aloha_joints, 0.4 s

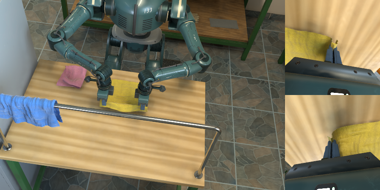R joints 84 27 -88 89 82 -87 -28, 507 -96 865, 6 0 -100, -100 0 -6, 2. L joints 78 27 -80 89 76 -93 -30, 503 97 864, 5 0 -100, 100 -1 5, 2. Torso joints 334. Base. Camera 1474 107 2210, -61 -1 -79, -11 99 7
[1.357, 0.463, -1.390, 1.555, 1.330, -1.626, -0.517, 0.02, 1.468, 0.467, -1.541, 1.546, 1.423, -1.520, -0.487, 0.02, 0.334, 0.000, 0.000, 0.000]

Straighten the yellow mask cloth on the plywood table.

[1.357, 0.518, -1.378, 1.727, 1.320, -1.652, -0.407, 0.00, 1.479, 0.526, -1.532, 1.717, 1.403, -1.537, -0.377, 0.00, 0.334, 0.000, 0.000, 0.000]
